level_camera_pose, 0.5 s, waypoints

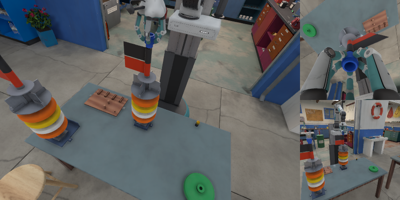R 21 262 591, 0 100 1, 23 0 97, 37, tips 0 -26 146, 25 -9 146, 16 22 146, -16 21 146, -26 -9 146. Base. Camera 913, 6 74 67, 100 -8 0
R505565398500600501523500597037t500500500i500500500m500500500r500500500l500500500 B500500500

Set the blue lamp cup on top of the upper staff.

R505566398500600501528499596042t500496500i501499500m502503500r499502500l498499500
